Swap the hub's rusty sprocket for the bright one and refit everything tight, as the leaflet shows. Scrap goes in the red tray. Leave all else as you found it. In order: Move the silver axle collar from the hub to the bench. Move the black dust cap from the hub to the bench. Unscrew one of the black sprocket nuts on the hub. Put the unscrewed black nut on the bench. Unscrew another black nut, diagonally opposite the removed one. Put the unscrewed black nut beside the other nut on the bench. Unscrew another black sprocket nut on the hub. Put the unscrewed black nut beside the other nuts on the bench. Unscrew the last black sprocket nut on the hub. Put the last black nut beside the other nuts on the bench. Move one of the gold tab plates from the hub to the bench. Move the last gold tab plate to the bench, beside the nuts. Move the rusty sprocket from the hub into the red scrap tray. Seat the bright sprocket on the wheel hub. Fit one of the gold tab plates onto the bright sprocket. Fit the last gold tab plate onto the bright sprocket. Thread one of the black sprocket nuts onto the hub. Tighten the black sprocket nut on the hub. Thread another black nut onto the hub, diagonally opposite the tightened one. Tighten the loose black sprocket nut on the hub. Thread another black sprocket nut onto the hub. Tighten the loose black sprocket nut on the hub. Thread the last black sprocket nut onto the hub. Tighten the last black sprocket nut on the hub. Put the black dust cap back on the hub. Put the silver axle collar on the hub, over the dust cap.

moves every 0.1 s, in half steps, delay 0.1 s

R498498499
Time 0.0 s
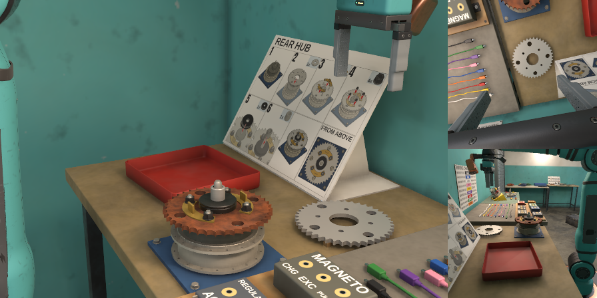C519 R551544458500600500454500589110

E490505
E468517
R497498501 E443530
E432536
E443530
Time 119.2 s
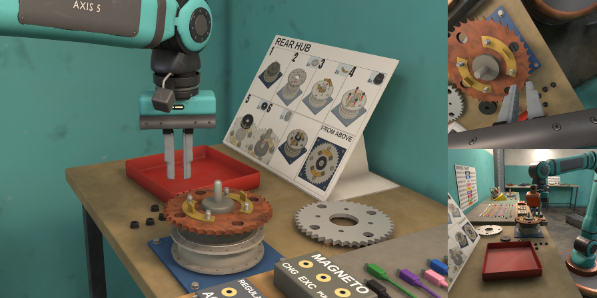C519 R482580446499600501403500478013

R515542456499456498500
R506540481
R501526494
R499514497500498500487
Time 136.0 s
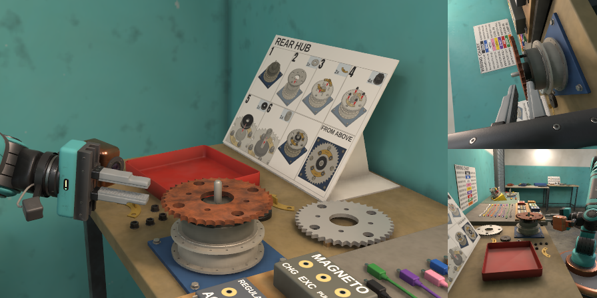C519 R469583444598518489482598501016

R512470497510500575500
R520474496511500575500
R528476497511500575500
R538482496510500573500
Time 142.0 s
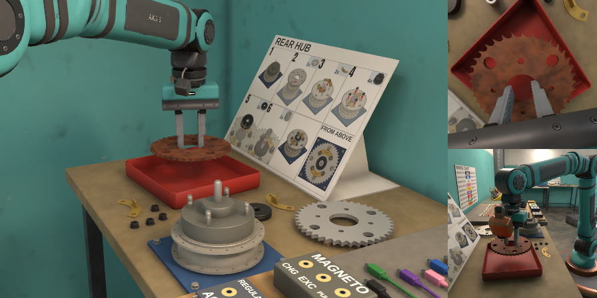C519 R481595521500600500401500486030

R501514496
R501498496
hold
hold
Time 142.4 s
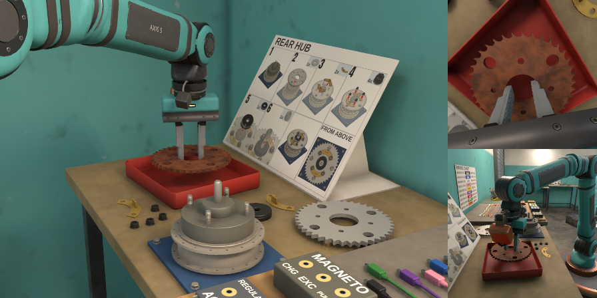C519 R481597521500600500401500486030

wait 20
R498494498
R498510498
R499528496
R499546496
R499554496
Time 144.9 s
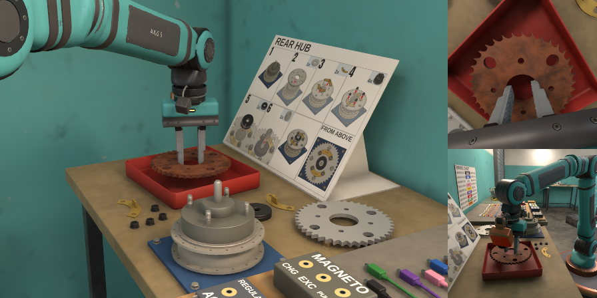C519 R481601521500600500401500486030

R499546496
R498532498
R498512498
R498502498500498500490
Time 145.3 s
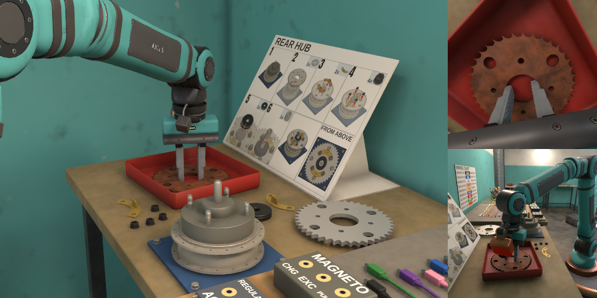C519 R481609521500600500401500486030

hold
hold
hold
R500498498
hold
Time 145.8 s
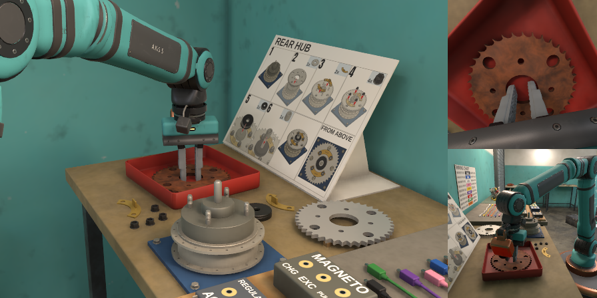C519 R481609521500600500401500485020

hold
R500480498
R501456496
R507418493
R519392483500496500500
R555404456500492500500
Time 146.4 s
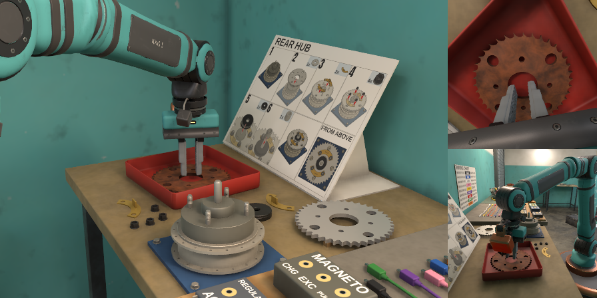C519 R481602521500600500401500485020

R593438426500488500500
R622474405500488500500
R634490397500488500500
R635496393500488500500
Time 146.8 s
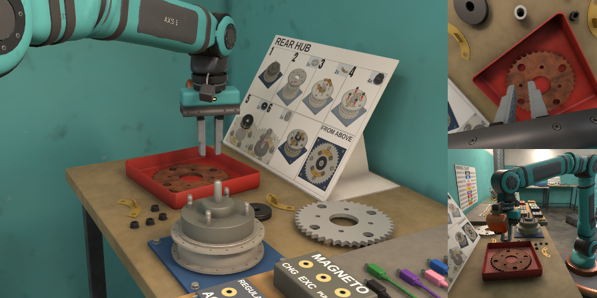C519 R496592510500600500402500479020

R635496393500486500500
R637498394500486500500
R638498394499486498500
R637498394499488498500
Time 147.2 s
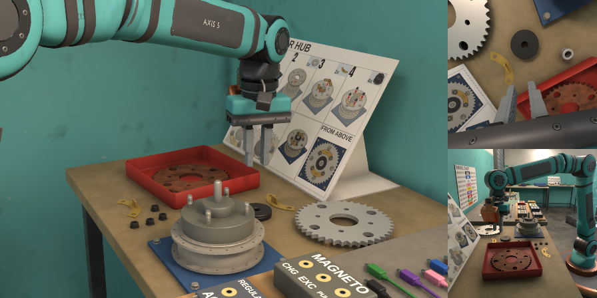C519 R519592493499600501404499471020

R636500393499488497500
R631510398498488499500
R620522406498486499500
R584536433
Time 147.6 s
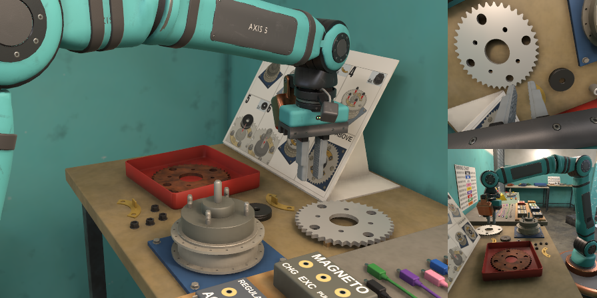C519 R541592476499600500406500465020

R548542461501492498500
R517534485
hold
hold
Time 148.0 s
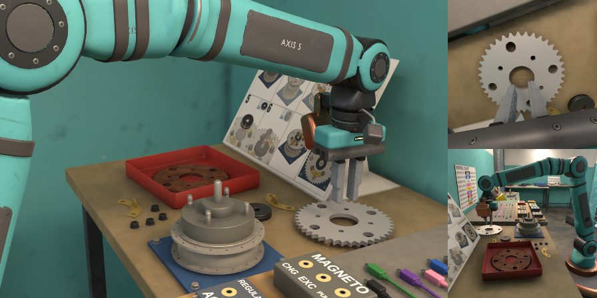C519 R549599469500600501408500461020

hold
hold
R499510497
R499520497
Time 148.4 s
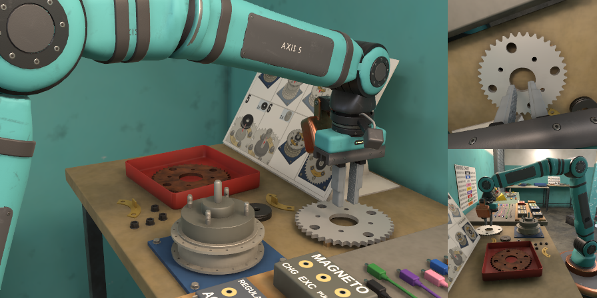C519 R550599469500600501408500461020

R499534497500498500500
R499538497
R499536497
R499528497500500500500
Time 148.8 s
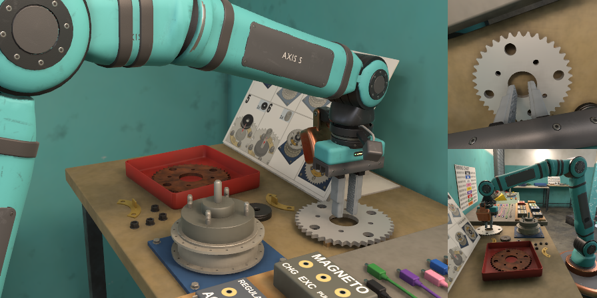C519 R550606469500600500408500460020

R497516497
R498506499500500500526
R498502499
hold
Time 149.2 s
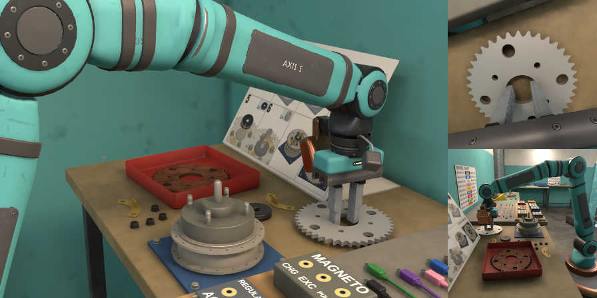C519 R550608469500600500408500460029

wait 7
R499488497
R499468497
R499430497
R498390499
R495360496
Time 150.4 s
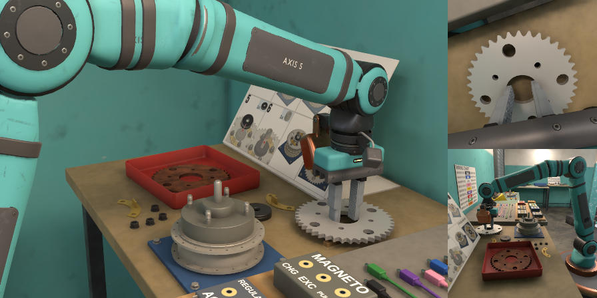C519 R550603469500600500408500460029

R490350493
R465358480
R435376465
R399414447
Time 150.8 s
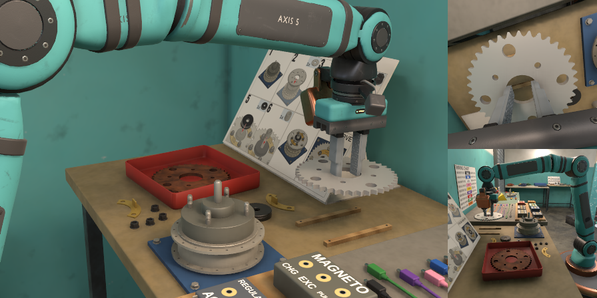C519 R547581468500600500408500460030

R379450433
R368476429
R364488427
R362492426
